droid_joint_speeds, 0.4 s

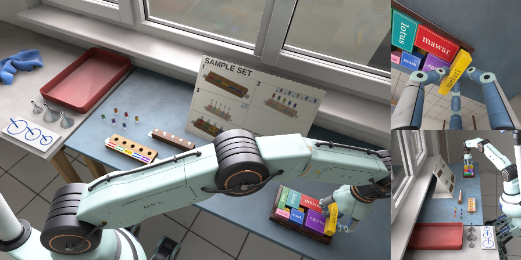R joints 60 56 46 8 75 30, 308 -586 66, -5 1 -100, -3 -100 -1, 23, tips 0 -22 147, 14 9 146, -17 10 146. Torso joints 153. Base. Camera -130 -317 830, 57 24 -78, 41 -91 2

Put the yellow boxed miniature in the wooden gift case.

[-0.01, 0.03, 0.00, 0.00, -0.03, 0.00, 0.87, 0.000, 0.000, 0.000, 0.000, 0.000, 0.000, 0.000, 0.000, 0.000, 0.000, 0.000, 0.000, 0.000]
